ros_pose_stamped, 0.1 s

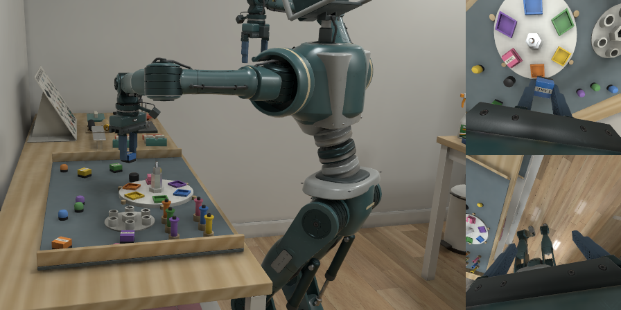R 378 -174 389, 0 0 -100, 0 -100 0, 110. L 450 370 133, 1 1 -100, -11 99 1, 31. Base. Camera -640 1410 557, 55 -79 -27, -82 -58 4
right_pose: {position: {x: 0.3782, y: -0.1737, z: 0.3890}, orientation: {x: -1.000, y: 0.000, z: 0.000, w: 0.000}}
right_gripper: {position: 0.1100}
left_pose: {position: {x: 0.4503, y: 0.3703, z: 0.1325}, orientation: {x: -0.054, y: 0.999, z: 0.003, w: 0.003}}
left_gripper: {position: 0.0308}
base: {forward: 0.0000, left: 0.0000, turn_left: 0.000}

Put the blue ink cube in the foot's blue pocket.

right_pose: {position: {x: 0.3783, y: -0.1737, z: 0.3890}, orientation: {x: -1.000, y: 0.000, z: 0.000, w: 0.000}}
left_pose: {position: {x: 0.4102, y: 0.3497, z: 0.1545}, orientation: {x: -0.089, y: 0.996, z: 0.000, w: 0.000}}
left_gripper: {position: 0.0218}
